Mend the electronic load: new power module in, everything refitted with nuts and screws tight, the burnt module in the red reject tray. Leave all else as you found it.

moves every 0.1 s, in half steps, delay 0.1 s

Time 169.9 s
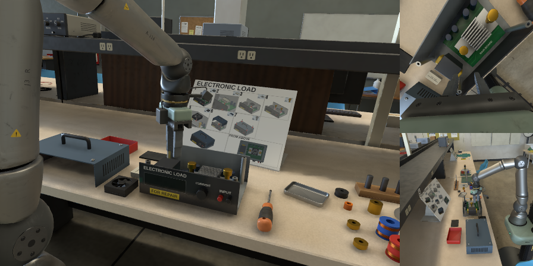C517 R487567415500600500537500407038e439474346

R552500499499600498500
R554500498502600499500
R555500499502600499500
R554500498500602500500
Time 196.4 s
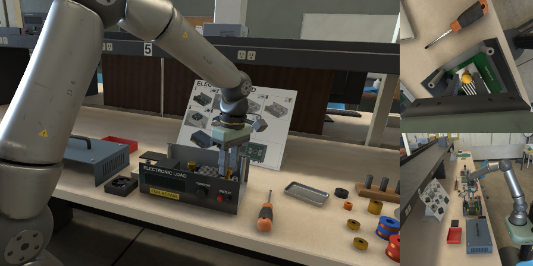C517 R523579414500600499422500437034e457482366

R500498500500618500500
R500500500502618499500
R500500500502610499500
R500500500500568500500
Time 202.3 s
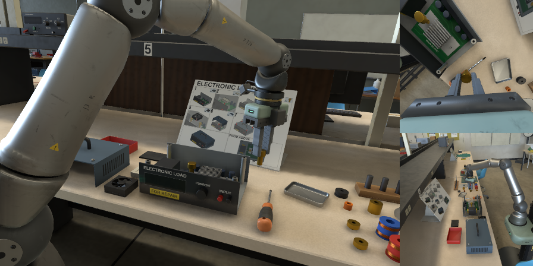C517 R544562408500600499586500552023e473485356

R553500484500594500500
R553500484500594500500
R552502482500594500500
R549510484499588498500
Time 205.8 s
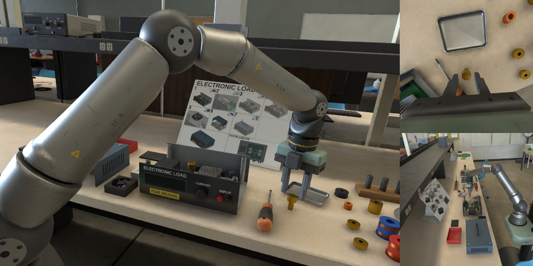C517 R565584401500600500573500431038e487497365

R473426508500530500500
R448454518498556501500
R429480524498578501500
R419494527500594500500
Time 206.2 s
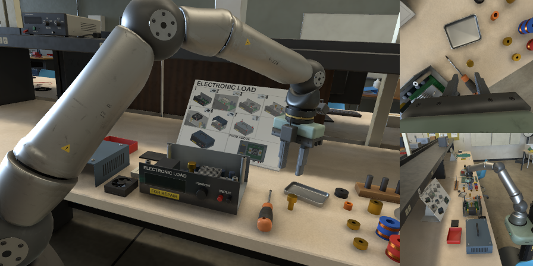C517 R559569403500600500556500417038e480492364

R413496528500598500500
R413498528500598500500
R413498528500598500500
R413498528500600500500
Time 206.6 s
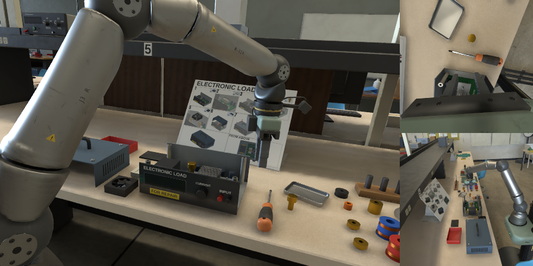C517 R541568409500600500487500401038e465485365

R413498528500600500500e450480484
R413498528501598502500e454482482
R412496526501598502500
R413498528500598500500
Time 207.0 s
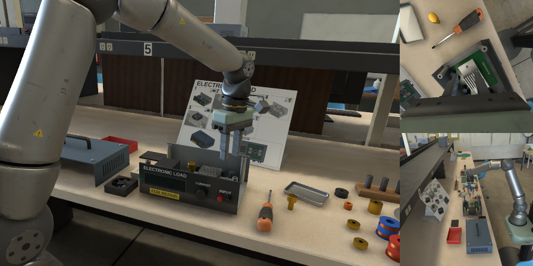C517 R521568415500600500422500437038e453480363

R419498527500594500500
R427498525500584500500
R446498519500562500500
R466500510500540500500
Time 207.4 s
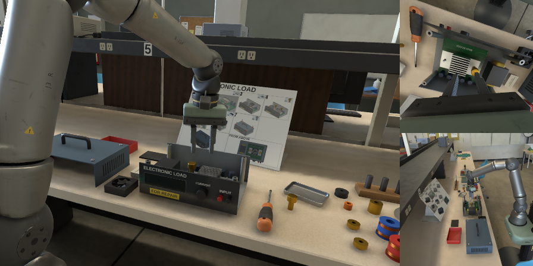C517 R503567421500600500400500502038e444477359

R484500504501520502500
hold
hold
hold
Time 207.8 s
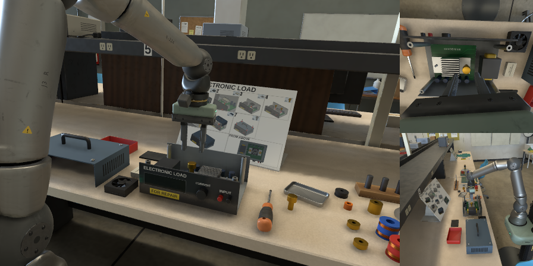C517 R499567422500600500402500520038e443477358

R500518500
R500536500
R500544500
R500542500
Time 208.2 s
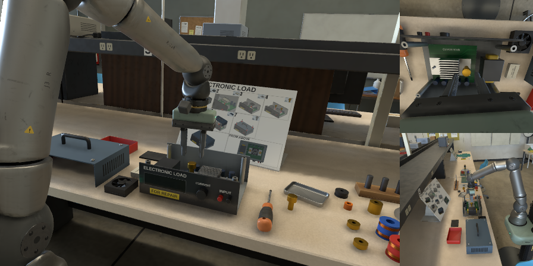C517 R499572422500600500402500520038e443477360

R500536500
R500528500
R500516500
hold
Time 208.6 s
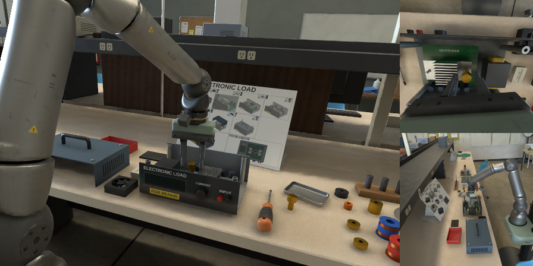C517 R499579422500600500402500520038e445479363

hold
R500498500499500498462
hold
R500500500
hold
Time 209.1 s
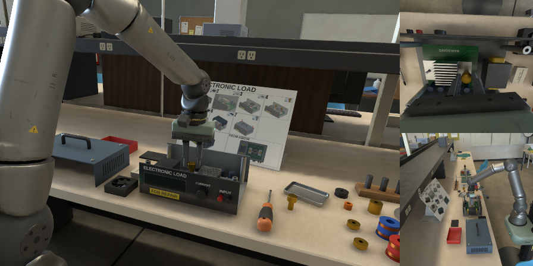C517 R499579422500600500402500520024e445479363

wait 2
R500500500501452502500
R500500500501402502500
R500500500501384502500
R500500500501382502500
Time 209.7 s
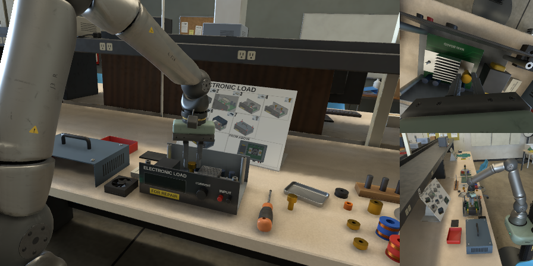C517 R499579422500600500401500484024e445478363

R500500500501382502500
R500500500500382500500
R500500500500382500500
R500500500500382500500
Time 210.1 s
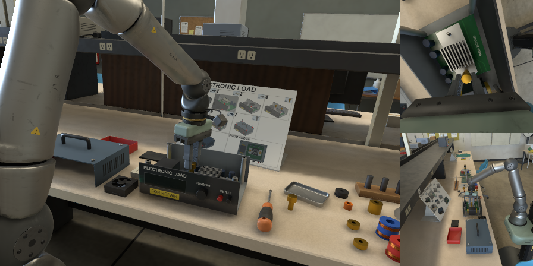C517 R499579422500600500451500413024e447478361

R500500500500382500500
R500500500500382500500
R500500500500382500500
R500500500500384500500
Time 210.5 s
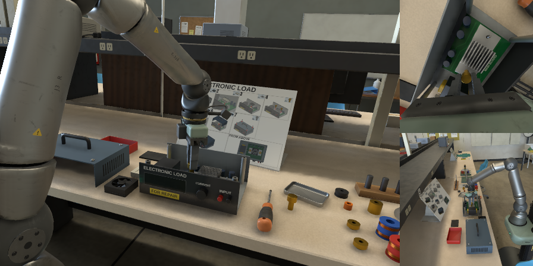C517 R499579422500600500538500407024e449478360

R500500500500384500500
R500500500500382500500
R500500500500382500500
R500500500500382500500
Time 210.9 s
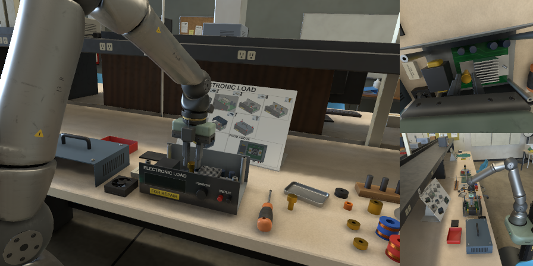C517 R499579422500600500596500471024e450478359

R500500500501382502500
R500500500501382502500
R500500500501382502500
R500500500500382500500
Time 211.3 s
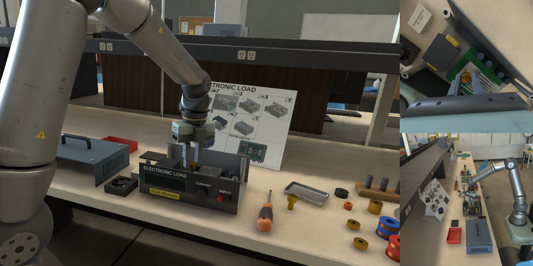C517 R499579422500600500582500557024e452478358

R500500500500382500500
R500500500500384500500
R500500500501382502500
R500500500501390502500
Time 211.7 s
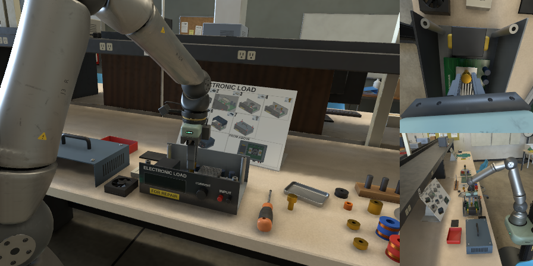C517 R499579422500600500507500600024e453478356

R500500500500432500500
R500500500500476500510
hold
hold
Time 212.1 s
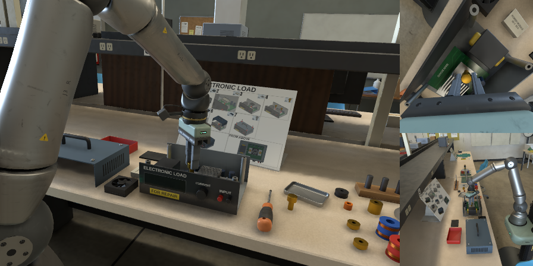C517 R499579422500600499456500590025e454479356

hold
R500500500500508500500
R500500500500550500500
R500500500500594500500
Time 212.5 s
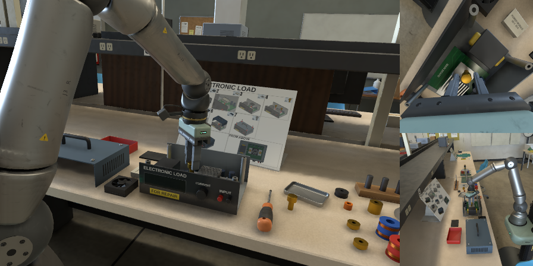C517 R499579422500600499458500591034e454479356

R500500500500614500500
R500500500500618500500
R500500500500618500500
R500500500500618500500
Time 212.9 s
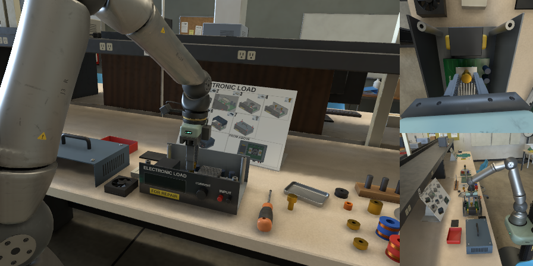C517 R499579422499600500535500594034e453478357

R500500500500618500500
R500500500498616501500
R500500500498616501500
R501500502500618500500
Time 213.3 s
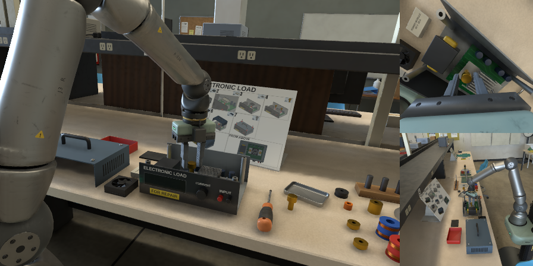C517 R499579422499600500595501531034e451478358

R500500500500618500500
R500500500498618501500
R500500500498618501500
R500500500500618500500
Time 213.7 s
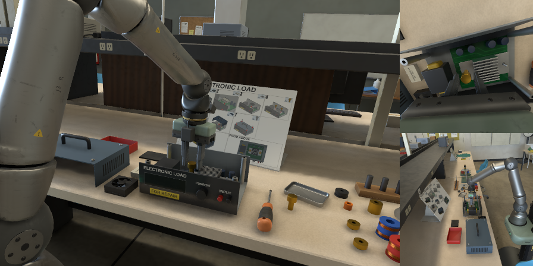C517 R499579422499600500584501445034e449478359

R500500500500618500500e498500501
R500500500500618500500
R500500500498618501500
R498500501498618501500
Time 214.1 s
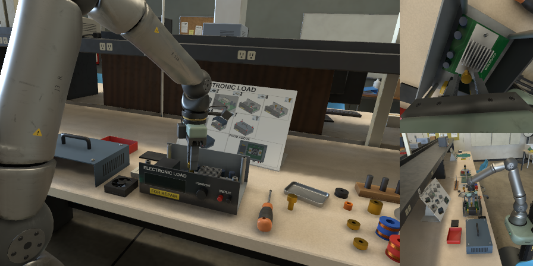C517 R499579422500600500509500400034e448478360

R500500500500616500500
R500500500500616500500
R500500500500618500500
R502500499499618498500
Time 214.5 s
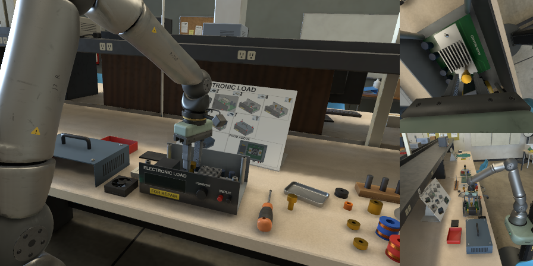C517 R499579422499600500428500430034e447478362

R500500500499618498500
R500500500500610500500
R500500500500568500500
R500500500500524500466
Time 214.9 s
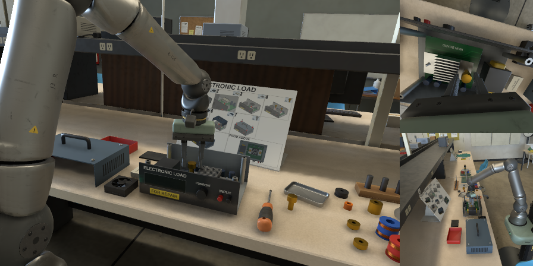C517 R499579422500600500401500510034e445479363

hold
hold
hold
hold
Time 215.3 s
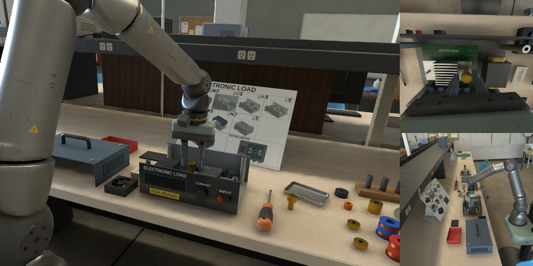C517 R499579422500600500402500521034e445479363

hold
hold
hold
R500500500500450500500
R500500500500400500500
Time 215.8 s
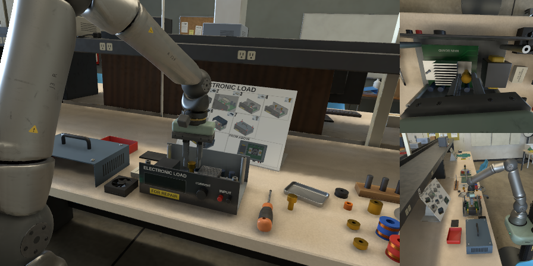C517 R499579422500600500401500516024e445479363

R500500500500384500500
R500500500500384500500
R502500499500382500500
R502500499500382500500
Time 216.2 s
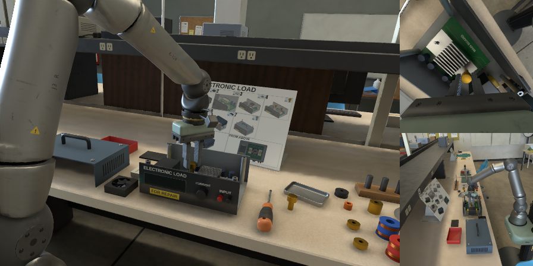C517 R499579422500600500425500434024e446478362

R502500499500382500500
R502500499500382500500
R502500499501382502500
R500500500501382502500
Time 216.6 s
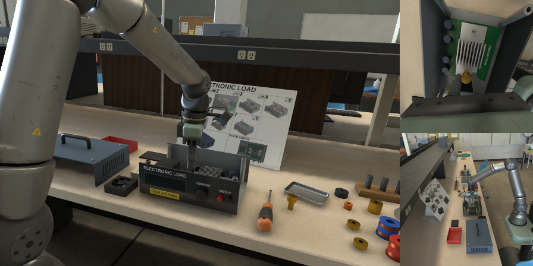C517 R499579422500600500504500400024e448478361

R501500502500382500500
R501500502502382499500
R501500502502382499500
R501500502503382501500
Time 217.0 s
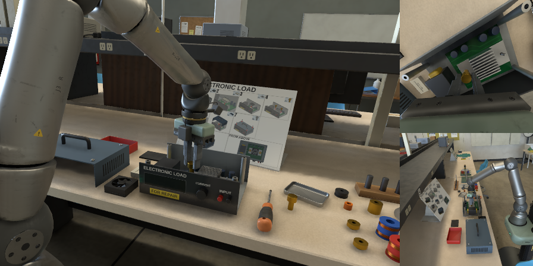C517 R499579422500600499581500441024e449478359

R501500502501382502500
R501500502501384502500
R501500502503382501500
R501500502503382501500
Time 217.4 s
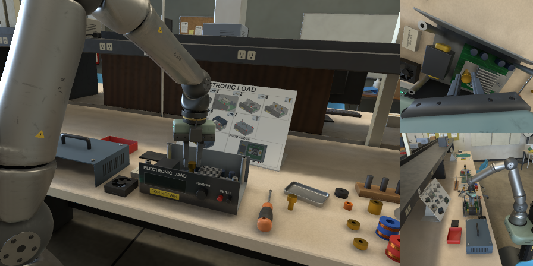C517 R499579422500600499597500526024e451478358

R500500500500382500500
R500500500500382500500
R500500500500382500500
R500500500500382500500
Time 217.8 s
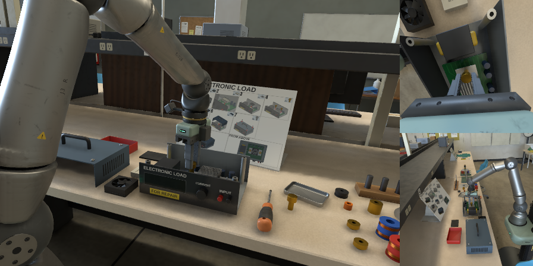C517 R499579422500600500540500592024e452478357

R500500500501382502500
R500500500501390502500
R500500500502432499500
R500500500502476499510
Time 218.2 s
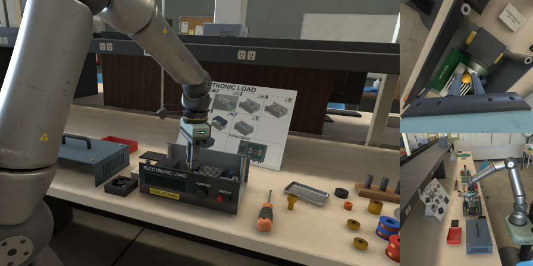C517 R499579422500600499460500591024e454479356

hold
hold
hold
R500500500500510500500
R500500500500550500500
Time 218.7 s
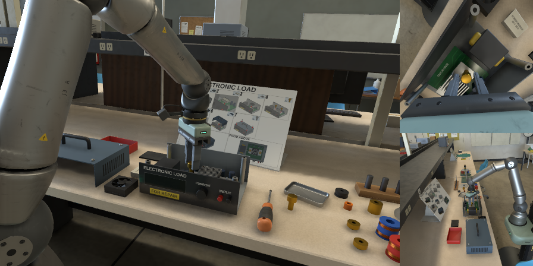C517 R499579422500600500455500590034e454478356

R500500500500594500500
R500500500500614500500
R500500500500618500500
R498500501498618501500
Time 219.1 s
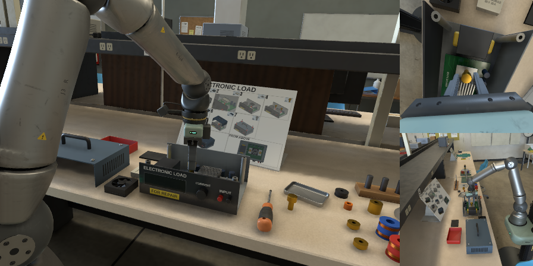C517 R499579422500600500514500599034e453478356

R500500500498616501500
R500500500500616500500
R500500500500618500500
R500500500500618500500
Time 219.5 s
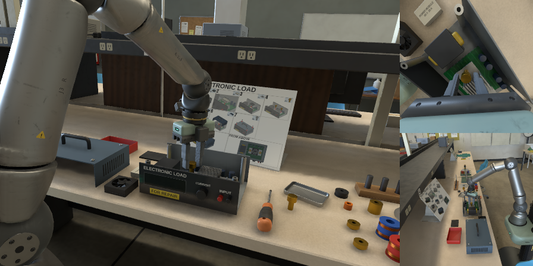C517 R499579422500600500586500552034e451478358

R501500502500618500500
R500500500500618500500
R500500500498618501500
R500500500498618501500
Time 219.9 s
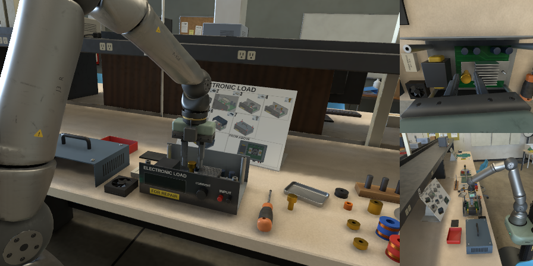C517 R499579422500600500594500465034e450478359

R500500500500616500500e498500501
R500500500500618500500
R500500500500618500500
R498500501500618500500
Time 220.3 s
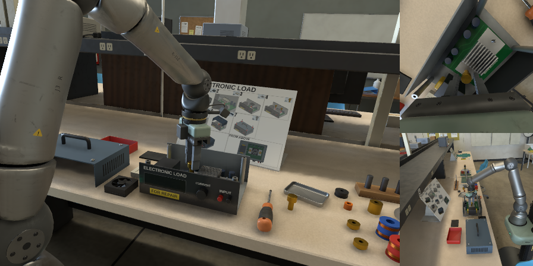C517 R499579422500600500531500405034e449478360

R500500500500618500500
R502500499500618500500
R500500500498618501500
R500500500498618501500
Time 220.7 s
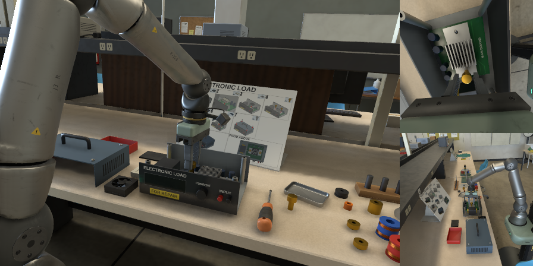C517 R499579422500600500445500416034e447478361

R500500500500616500500
R500500500500616500500
R500500500500610500500
R500500500499568498500
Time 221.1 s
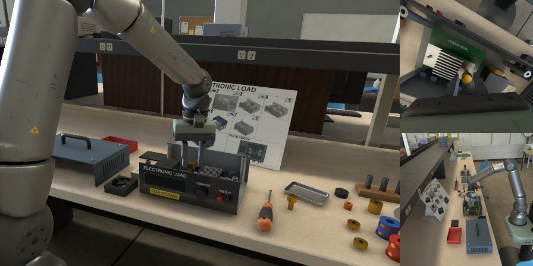C517 R499579422499600500400499490034e445479363

R499500498499524498466
R500500500500504500500
hold
hold
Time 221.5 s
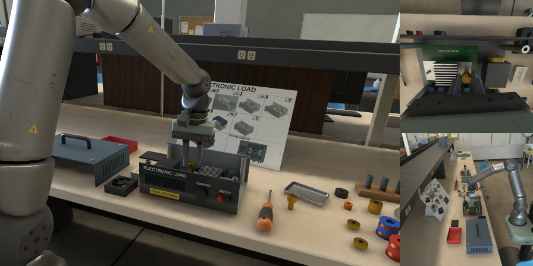C517 R499579422500600500402500521024e444479363

hold
hold
R501500502500450500500
R501500502500400500500
R501500502500382500500
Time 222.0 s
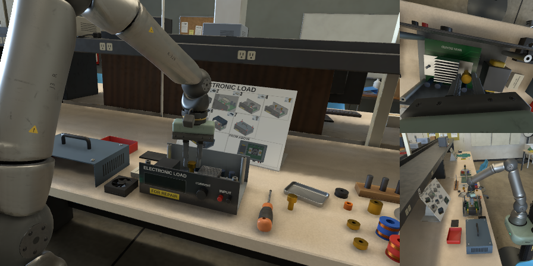C517 R499579422500600500400500496024e445479363

R501500502500382500500
R500500500501382502500
R500500500501380502500
R500500500501380502500
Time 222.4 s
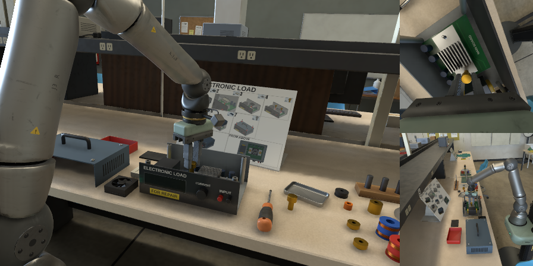C517 R499579422500600500441500419024e446478362

R500500500500382500500
R500500500500382500500
R500500500500382500500
R500500500501382502500
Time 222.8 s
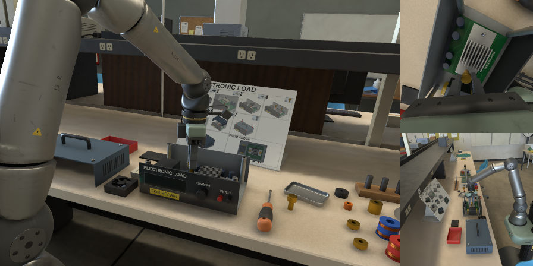C517 R499579422500600500527500404024e448478360

R500500500501382502500
R500500500503382501500
R500500500503382501500
R500500500500382500500
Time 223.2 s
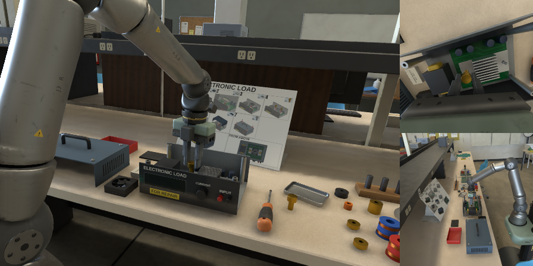C517 R499579422500600500592500461024e450478359

R500500500500384500500
R500500500500384500500
R500500500500382500500
R502500499501382502500
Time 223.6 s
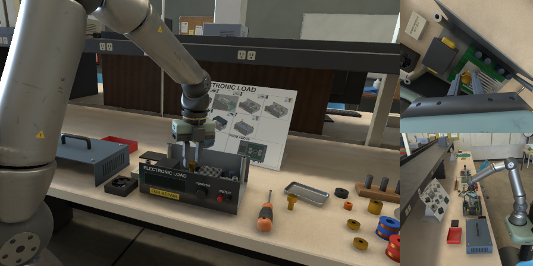C517 R499579422500600500588500547024e451478358

R502500499501382502500
R502500499500382500500
R502500499500382500500
R502500499502382499500
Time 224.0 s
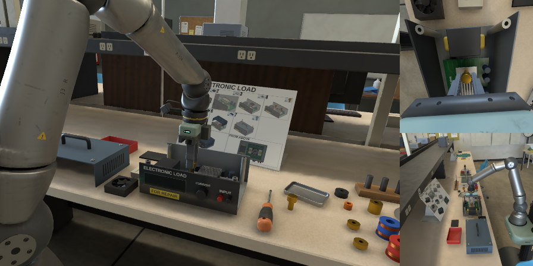C517 R499579422499600500518500598024e453478357

R500500500502390499500
R501500502500432500500
R501500502500476500510
hold
